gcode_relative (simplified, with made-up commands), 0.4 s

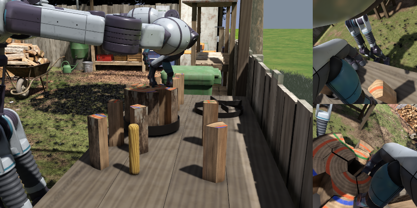R 619 154 1046, 1 0 -100, -83 56 -1, 48, tips 22 23 153, 30 92 154, 6 91 155. L 596 503 1116, 1 0 -100, 79 61 0, 91, tips 22 -2 153, 30 -113 154, 6 -114 154. Base. Camera 563 -1286 1344, 2 97 -26, 100 -2 -1

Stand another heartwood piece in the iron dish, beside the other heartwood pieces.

T1 G91 G1 X0.0 Y0.0 Z0.0 A0.0 B0.0 C0.0 S76.6
T1 M100 (thumb) -7.7 -50.4 8.7
T1 M100 (index) 0.3 40.5 5.6
T1 M100 (middle) -0.6 25.8 4.3
T2 G91 G1 X0.0 Y0.0 Z0.0 A0.0 B0.0 C0.0 S91.2
